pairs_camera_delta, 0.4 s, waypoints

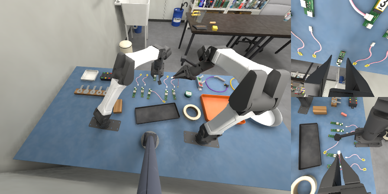R 178 -124 604, -63 31 71, -11 -94 31, 7. L 88 -152 784, 5 24 97, -100 -7 6, 44. Camera 631, 0 -53 -84

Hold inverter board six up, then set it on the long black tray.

R: grip=-7 | L: position x=-4 y=-18 z=+13 rotation rx=-0.9 ry=-0.3 rz=+1.4
